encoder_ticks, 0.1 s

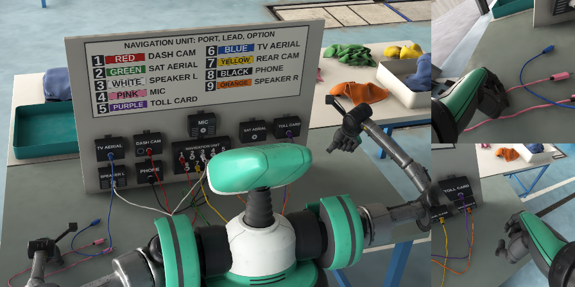R joints 142 92 -108 117 -98 91 -97, 457 -392 256, 12 40 -91, 62 -75 -25, 9, tips 18 30 106, 17 65 108, 7 43 74, -10 40 66, -22 39 59. L joints 111 109 -122 107 -105 30 -144, 430 503 -5, 13 -29 -95, -90 -43 0, 0, tips 19 -40 105, 20 -49 106, 6 -43 70, -10 -40 62, -21 -40 56. Torso joints 204. Base. Camera -829 367 1272, 79 -23 -57, -25 -97 3
3669,3096,823,3384,928,3080,947,9,18,30,106,17,65,108,7,43,74,-10,40,66,-22,39,59,3316,3283,655,3265,856,2391,412,0,19,-40,105,20,-49,106,6,-43,70,-10,-40,62,-21,-40,56,204,0,0,2048

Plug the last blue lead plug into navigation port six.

3669,3097,824,3384,928,3080,946,10,18,30,106,17,65,108,7,44,73,-10,40,65,-21,39,60,3319,3289,687,3258,863,2422,420,0,20,-56,95,23,-33,95,6,-43,68,-10,-40,60,-21,-40,54,204,0,0,2048
